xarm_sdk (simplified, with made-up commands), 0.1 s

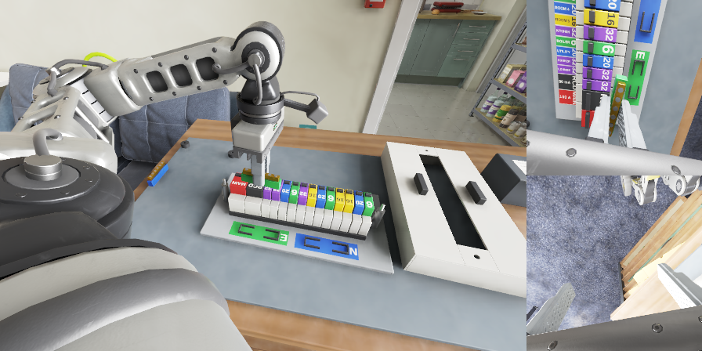R 298 -358 300, 0 0 -100, 0 100 0, 110. L 312 316 132, 0 0 -100, -87 -49 0, 12. Base. Head 49 40. Camera 96 64 412, 51 58 -64, 75 -66 0
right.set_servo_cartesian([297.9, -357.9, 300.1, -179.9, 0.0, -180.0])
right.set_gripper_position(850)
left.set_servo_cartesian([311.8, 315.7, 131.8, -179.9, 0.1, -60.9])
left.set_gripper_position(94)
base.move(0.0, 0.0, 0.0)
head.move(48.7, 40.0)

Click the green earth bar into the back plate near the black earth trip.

left.set_servo_cartesian([309.4, 313.8, 129.9, -179.9, 0.1, -60.4])
left.set_gripper_position(1)
head.move(48.6, 40.0)
